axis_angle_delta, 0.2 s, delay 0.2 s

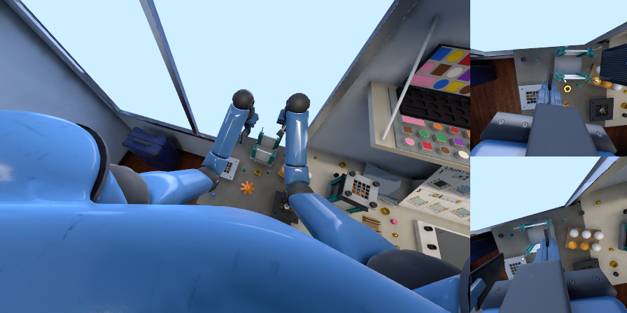R 610 -89 312, 29 -4 -96, -13 -99 0, 5. L 572 89 314, 28 -8 -96, -29 -96 -1, 5. Base. Camera 91 17 935, 43 12 -89, 28 -96 0

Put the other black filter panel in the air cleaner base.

right position: 0.1 0.0 -5.8; rotation: 0.24 -0.96 -0.10 0.1; gripper: 0.0
left position: 0.0 -0.1 0.0; gripper: 0.0
base: 0.0 0.0 0.0
